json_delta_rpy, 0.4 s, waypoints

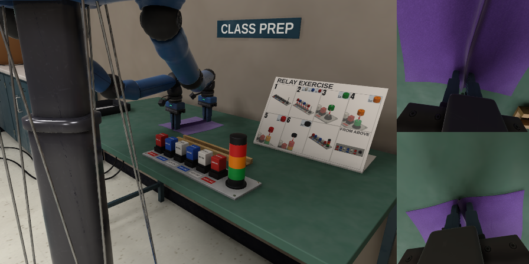R 694 -307 14, 0 0 -100, -69 -72 0, 15. L 544 -166 14, 0 0 -100, -69 -72 0, 17. Base. Camera -800 -412 436, 94 10 -31, 10 -99 1

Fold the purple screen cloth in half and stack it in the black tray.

{"right": {"position": {"x": 0.2, "y": -0.2, "z": -2.4}, "rotation": {"roll": 0.3, "pitch": 0.2, "yaw": -0.2}, "grip": 0.19}, "left": {"position": {"x": 0.1, "y": -0.2, "z": -2.3}, "rotation": {"roll": 0.5, "pitch": 0.2, "yaw": -0.3}, "grip": 0.17}, "base": {"forward": -0.3, "left": -0.4, "turn_left": 0.0}}
